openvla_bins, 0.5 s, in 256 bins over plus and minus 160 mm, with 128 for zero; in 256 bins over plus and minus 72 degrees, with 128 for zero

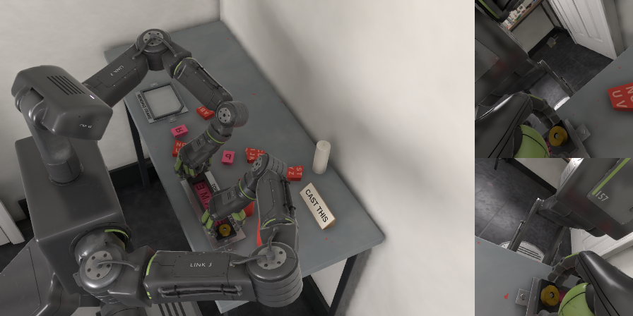R -30 178 1233, 0 64 76, -99 12 -10, 44, tips 15 18 125, 23 76 125, 6 76 125, -10 41 65, -22 39 59. L -116 33 1357, 0 65 76, 94 -25 21, 44, tips 15 -18 125, 23 -76 126, 6 -76 126, -10 -40 66, -21 -40 59. Base. Camera 1116, 0 -65 -76

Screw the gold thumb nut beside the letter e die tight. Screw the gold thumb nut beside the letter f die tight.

128 110 107 131 131 127 193 128 116 128 127 140 128 128 140 128 128 127 129 128 128 128 128 117 114 129 132 121 192 128 140 128 129 117 128 128 116 128 128 128 128 128 128 128 128 128 128
